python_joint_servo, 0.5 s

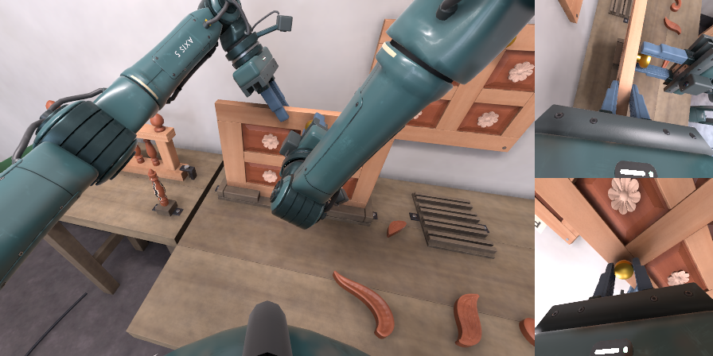R joints 131 -9 -147 118 -140 92 -88, 533 -92 261, 97 -24 1, 11 43 -90, 31. L joints 87 2 -50 44 -90 99 -60, 574 -34 274, -14 -56 -82, -97 23 1, 20. Torso joints 346. Base. Head 0 42. Camera 113 0 500, 74 0 -67, 0 -100 0
right.servo_j([2.288, -0.154, -2.561, 2.064, -2.442, 1.601, -1.539])
right.gripper.move(0.031)
left.servo_j([1.510, 0.029, -0.873, 0.761, -1.575, 1.720, -1.053])
left.gripper.move(0.020)
torso.move(0.346)
base.move(0.000, 0.000, 0.000)
head.move(0.000, 0.733)

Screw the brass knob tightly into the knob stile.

right.servo_j([2.119, 0.071, -2.388, 2.065, -2.632, 1.768, -0.840])
right.gripper.move(0.000)
left.servo_j([1.513, 0.028, -0.872, 0.755, -1.574, 1.723, -1.056])
left.gripper.move(0.000)
torso.move(0.344)
head.move(0.001, 0.731)
